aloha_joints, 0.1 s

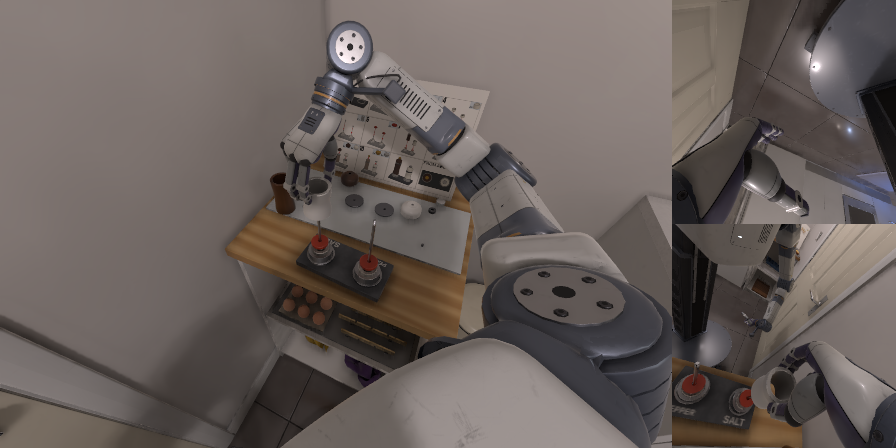R joints 60 55 -35 102 113 -103 -54, 453 -256 1086, 0 1 -100, -22 97 1, 45, tips 15 15 125, 24 76 126, 6 75 125, -10 42 56, -22 42 51. L joints 20 33 -83 80 58 -92 70, 118 216 583, -98 2 -21, -19 -46 87, 96, tips 15 12 123, 21 -106 124, 4 -106 125, -13 -107 122, -28 -104 102. Torso joints 702. Base. Head -37 47. Camera 114 -48 1413, 55 -41 -73, -60 -80 0
[0.342, 0.582, -1.442, 1.404, 1.012, -1.605, 1.221, 1.00, 0.015, 0.012, 0.123, 0.021, -0.106, 0.124, 0.004, -0.106, 0.125, -0.013, -0.107, 0.122, -0.028, -0.104, 0.102, 1.054, 0.961, -0.611, 1.775, 1.971, -1.797, -0.942, 0.47, 0.015, 0.015, 0.125, 0.024, 0.076, 0.126, 0.006, 0.075, 0.125, -0.010, 0.042, 0.056, -0.022, 0.042, 0.051, 0.702, 0.000, 0.000, 0.000, -0.645, 0.820]

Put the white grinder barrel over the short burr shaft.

[0.342, 0.582, -1.442, 1.404, 1.012, -1.605, 1.220, 1.00, 0.015, 0.012, 0.123, 0.021, -0.106, 0.124, 0.004, -0.106, 0.125, -0.013, -0.107, 0.122, -0.028, -0.104, 0.102, 1.041, 0.964, -0.614, 1.783, 1.960, -1.788, -0.947, 0.32, 0.017, 0.044, 0.117, 0.022, 0.060, 0.122, 0.006, 0.061, 0.121, -0.011, 0.042, 0.057, -0.022, 0.041, 0.051, 0.702, 0.000, 0.000, 0.000, -0.645, 0.820]
